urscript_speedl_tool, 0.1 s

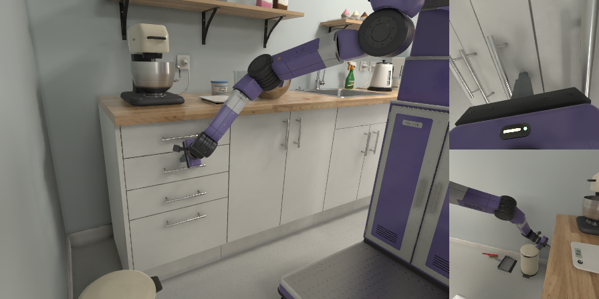R -176 419 1157, -42 50 76, -25 -87 44, 0. Camera 1107, 1 30 95, 100 -2 0

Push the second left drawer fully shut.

speedl(in_tool([0.000, 0.000, 0.001, 0.00, 0.00, 0.00]), a=5)
rq_move(255)
